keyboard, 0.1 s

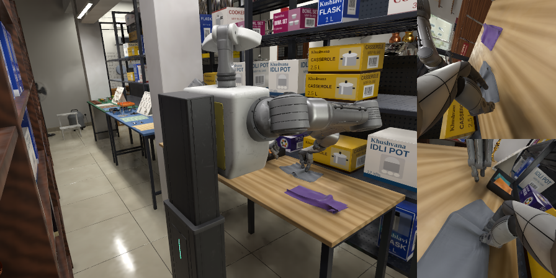R 485 579 1316, -5 100 -1, -51 -2 86, 0, tips 17 40 135, 18 57 136, 7 47 79, -11 43 71. L 326 519 1376, 40 88 25, -54 0 84, 21, tips 14 -25 134, 16 -77 136, 7 -47 80, -11 -43 71. Base. Camera 597, -2 28 96, 100 6 0

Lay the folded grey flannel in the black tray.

R> r2 thumb 0 2 -1 index 0 -3 -1
